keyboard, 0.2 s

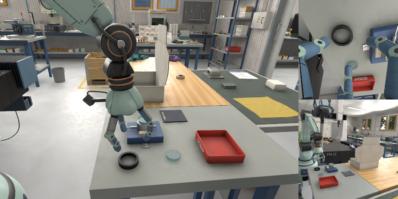R -48 296 404, 9 100 4, 55 -8 83, 76, tips 0 -46 146, 40 23 146, -39 23 147. Base. Camera 376, 1 41 91, 100 -2 0

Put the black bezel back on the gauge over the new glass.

> a3 f15 s9 k1 j3
